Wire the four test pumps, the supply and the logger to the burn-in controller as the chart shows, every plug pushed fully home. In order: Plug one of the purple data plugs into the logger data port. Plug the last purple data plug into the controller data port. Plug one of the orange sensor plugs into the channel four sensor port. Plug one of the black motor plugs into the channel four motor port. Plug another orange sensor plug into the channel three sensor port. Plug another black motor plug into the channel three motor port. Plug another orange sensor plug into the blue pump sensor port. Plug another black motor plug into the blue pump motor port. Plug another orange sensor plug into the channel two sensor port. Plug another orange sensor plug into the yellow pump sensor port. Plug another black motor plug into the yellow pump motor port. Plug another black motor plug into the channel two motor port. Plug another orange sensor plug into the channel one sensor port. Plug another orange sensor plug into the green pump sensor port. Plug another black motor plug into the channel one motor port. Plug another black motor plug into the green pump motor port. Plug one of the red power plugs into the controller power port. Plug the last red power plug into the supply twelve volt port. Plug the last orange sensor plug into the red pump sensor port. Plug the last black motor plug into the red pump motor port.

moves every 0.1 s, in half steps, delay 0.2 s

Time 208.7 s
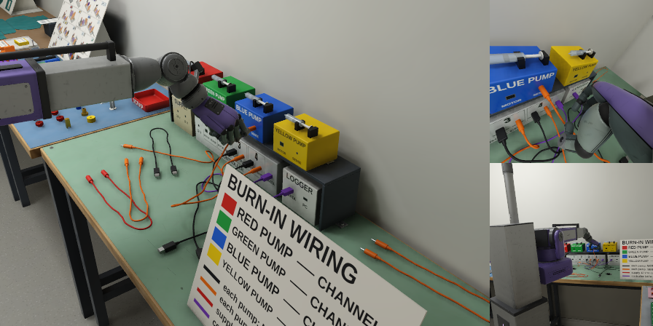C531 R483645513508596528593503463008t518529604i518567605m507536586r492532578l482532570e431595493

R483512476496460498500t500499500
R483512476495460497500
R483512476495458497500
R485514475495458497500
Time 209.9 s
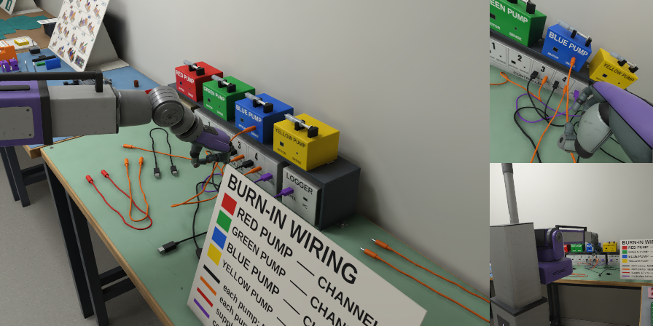C531 R473654500493598516589499546009t518528604i518567605m507536586r492532578l482532570e430602467

R478514476495458496500
R478514476495458497500
R478514476495458497500
R478514476495458496500
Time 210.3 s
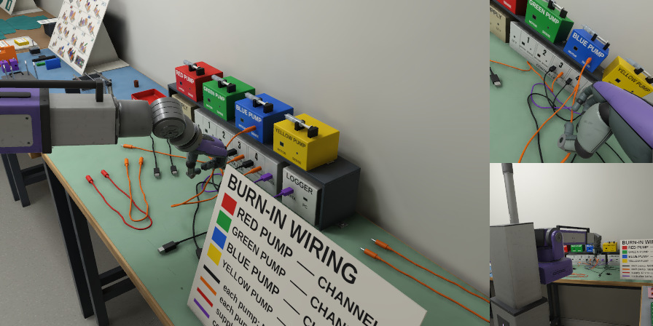C531 R468657495492599510570498572009t518528604i518567605m507536586r492532578l482532570e432604459

R478514476497458496500
R480514477497458496500
R482514478496460498500
R480514477496460498500
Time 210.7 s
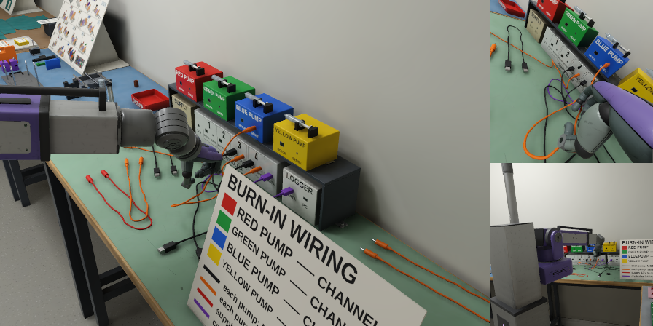C531 R465660491493600506549499587009t518528604i518567605m507536586r492532578l482532570e434606455

R479516479496458498500
R481516480496458498500
R483518481496458498500
R484518481496458500500
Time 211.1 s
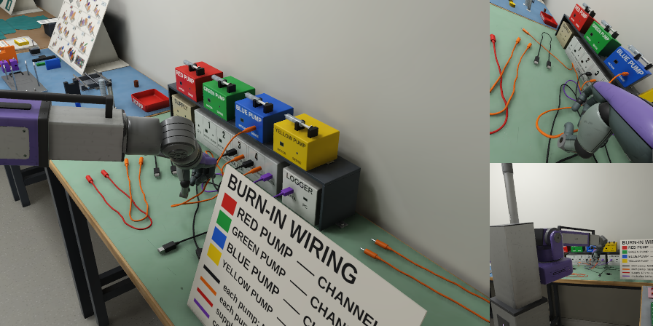C531 R461664487494600501523500597009t518528604i518567605m507536586r492532578l482532570e437608452

R484516481497458501500
R487516481496460503500
R489516481496460505500
R492516480496460505500
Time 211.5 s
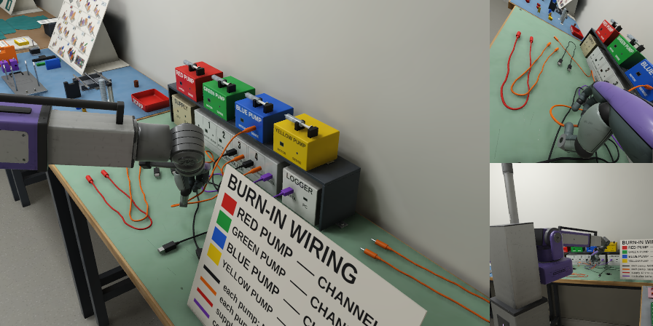C531 R458667483495600497494502600009t518528604i518567605m507536586r492532578l482532570e441611451

R492514476495458506500
R492512470495458511500
R496508463493462514500
R501500447495468520500
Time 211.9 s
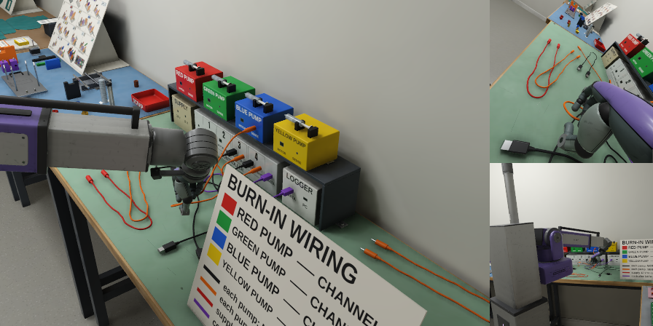C531 R456671479493599492466505594009t518528604i518567605m507536586r492532578l482532570e448614451

R503496437495474524500
R504506444496482522500
R504516460497490516500
R501516479
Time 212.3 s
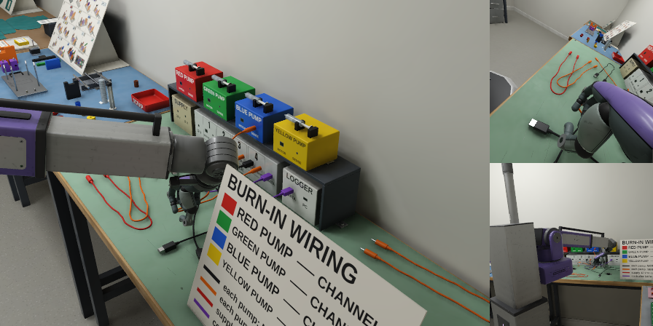C531 R456671469482597487447502585009t518528604i518567605m507536586r492532578l482532570e458617449

R500506491498500504500
hold
hold
hold
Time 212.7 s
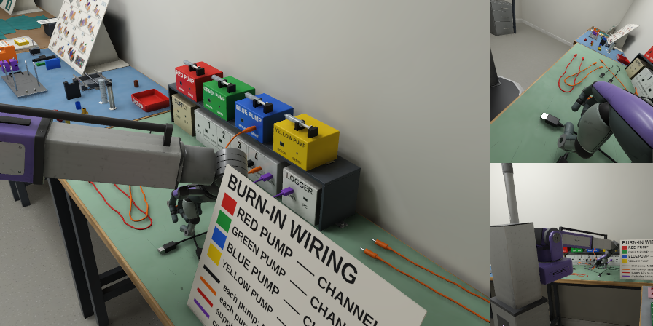C531 R456674465477596485445500583009t518528604i518567605m507536586r492532578l482532570e462621446

hold
hold
R487516494
R477536489500498500500
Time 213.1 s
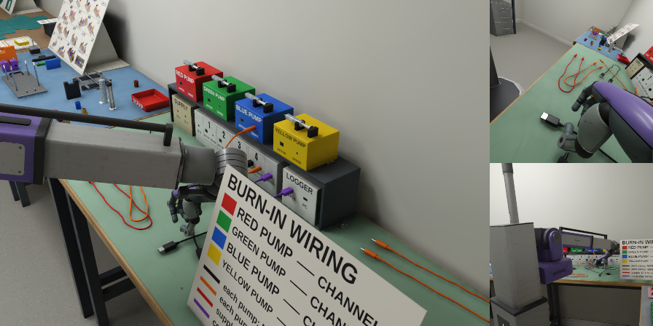C531 R456674465477596485445500583009t518528604i518567605m507536586r492532578l482532570e462621446

R473552487500496500500
R479556488
R486550491
R494538495
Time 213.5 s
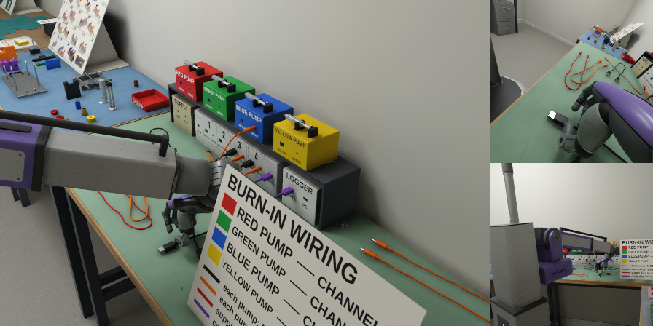C531 R453682463477596484444500583009t518528604i518567605m507536586r492532578l482532570e459626445

R496520498
hold
Rt500504500i500497500
Rt500505500i500496500
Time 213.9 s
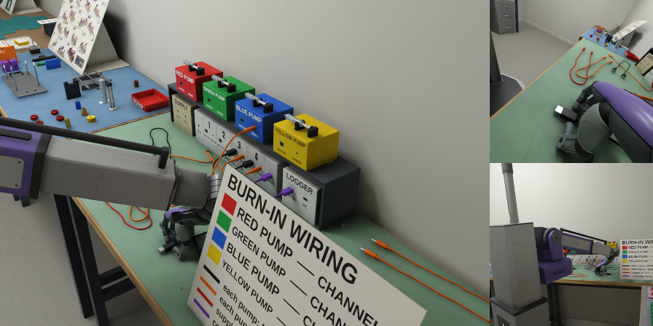C531 R451687462477596485443500582009t518528604i518567604m507536586r492532578l482532570e458632445

hold
Ri500496501
Ri500496501
Rt499502501i500496500
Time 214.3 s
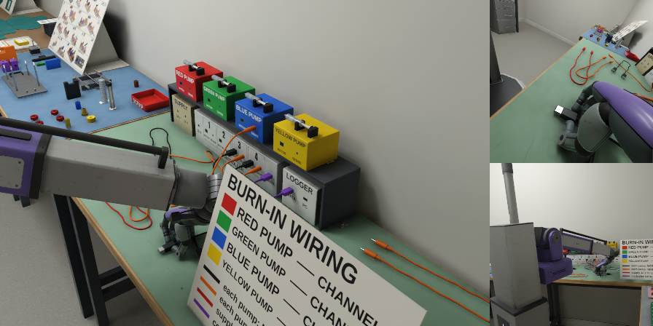C531 R451687462477596484443500582004t518531603i518564604m507536586r492532578l482532570e458632445

Rt499503501i500496500
Rt499501500i500499500
Rt500505498i501495497m500499497r500499497l501499498
Rt501509496i502491495m500498496r500499496l501499496
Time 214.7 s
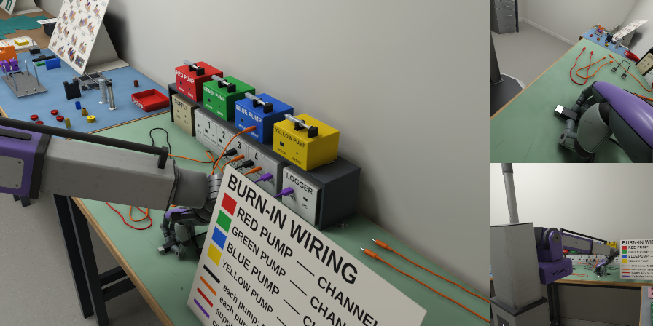C531 R451687462477596484443500582001t518533603i519561604m507536586r492532578l482532570e458632445

Rt501510496i502490495m500498496r500499496l502499496
Rt500511496i502489495m500498496r500499496l502500496
R498504499i502489494m500498496r500499496l502500496
Rm500499496r500499496l501499496
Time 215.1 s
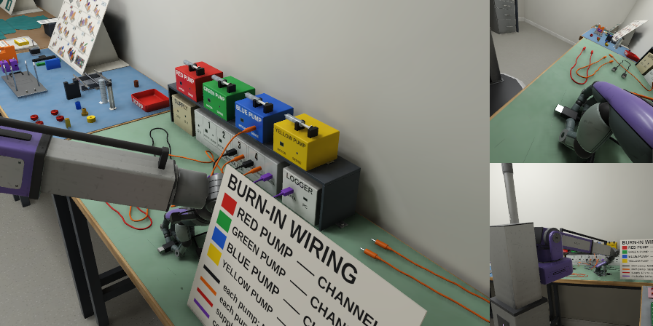C531 R451688462477596484443500582000t519534603i519560603m507534582r492531574l483531566e458632445

Rm500499496r500499496l500499496
Rm500499496r500499496l500499496
Rm500499496r500499496
R497500501t501512493i502487492m500499496r500499496l501501498
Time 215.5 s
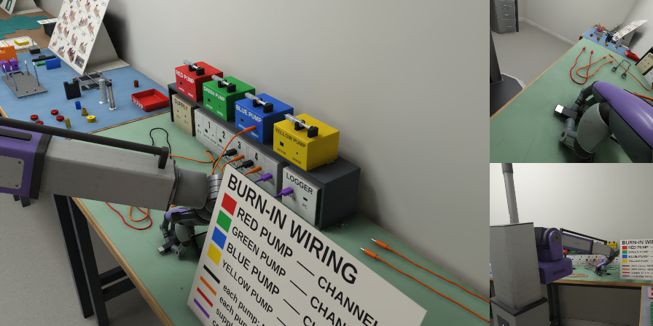C531 R451687462477596484443500582000t518535603i520560603m507533577r492529570l483530561e458632445

R497480505501500498500t502517490i503483489m500500497r500500496
R493456514502502496500t502518489i504482488m500500497l500501499
R484440543502508492500i504483489r500500497
R471438575502514486500t501513492i503488493m500500497r500500496l500500499
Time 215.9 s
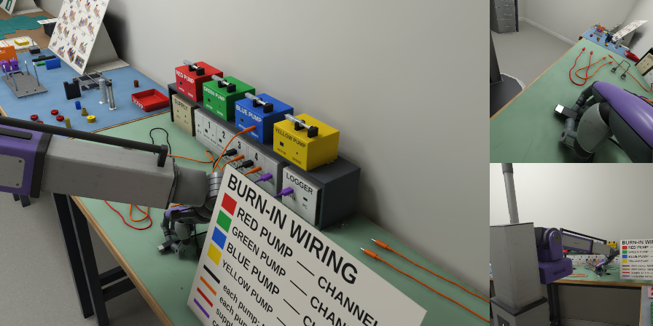C531 R451685463478596484443500582000t518535604i519559603m507532572r492528566l484531557e458631445

R463448600504520482500t500509495i501492496
R463456606504524482500t500511494i502489494
R467462606503530484500t501513492i503487492r499500499
R473464602502536486500t501515491i503485491l501500501
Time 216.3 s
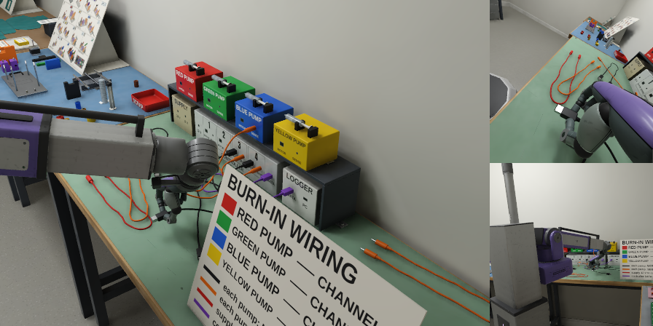C531 R446675479486598488453504588000t518535604i519560604m507532569r492528563l483531556e448620453

R481468591503540490500t502517489i504483489
R490474573504542495500t502519488i504482487
R498478555504544500500t502520487i504481486m500501501l500500501
R504478542504544500500
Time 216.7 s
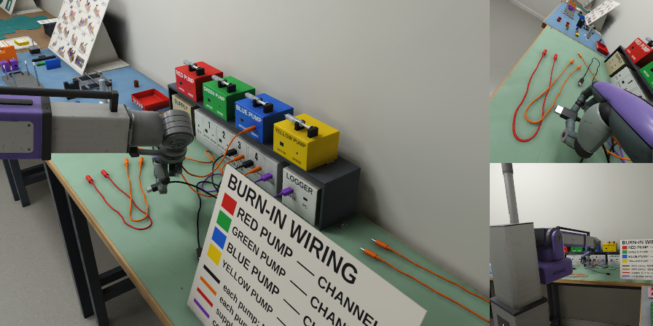C531 R442668498491599490475507597000t518535604i519559604m507532569r492528563l483531556e435612466

R509480533505542503500t503520487i504481487
R512482526505542504500
R515484520506542505500t503518488i504483488
R515484516507542503500t502514492i503487492m500499499l501500500
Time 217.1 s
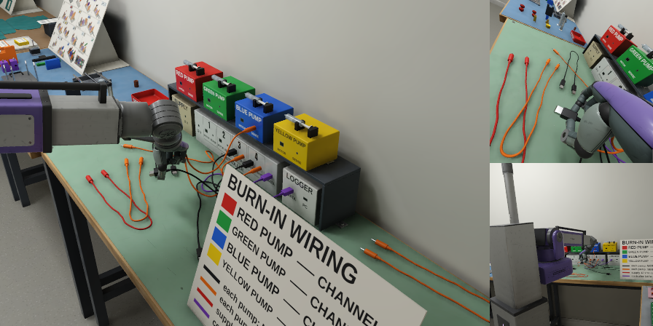C531 R443664507488599496504505600000t517535604i519559604m507533570r492528564l483531556e429609470

R514484513507542503500t501510495i502490495
R515486511507540503500
R516486512507542503500l501500501
R517486510507542503500t501510494m500501500
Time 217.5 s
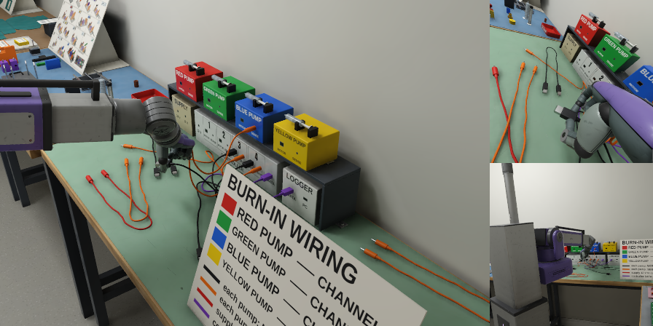C531 R446661511484599505536501593000t518535605i519560605m507532569r492528563l483531555e425607470

R517484510505542503500
R518484509505542503500
R518484509504542500500
R517482510504542500500
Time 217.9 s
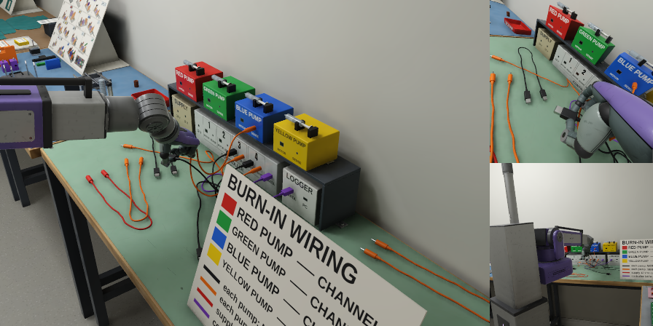C531 R449659513484598512558499581000t517535604i519560605m507532570r492528563l483531556e422606471

R517482510504542500500
R517482510504542500500t501512493i502488492
R517482510504542500500t502514492i503486491
R517482510504542502500t502516490i503484489
